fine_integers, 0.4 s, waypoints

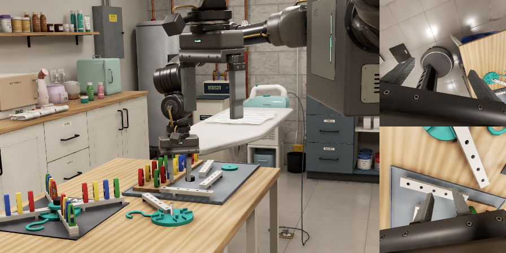R 469 -296 69, 0 0 -100, 99 17 0, 38. L 384 311 355, 0 0 -100, 60 -80 0, 110. Base. Camera 400 1124 469, 2 -98 -17, -100 -2 -3
46915,-29562,6855,20265,23953,2,3779,38353,31105,35485,29798,9900,-42,11000,0,0,0

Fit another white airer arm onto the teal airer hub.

38803,-40112,6626,25328,18579,-24,3779,38343,31158,35473,29798,9902,-34,11000,2,-1,0
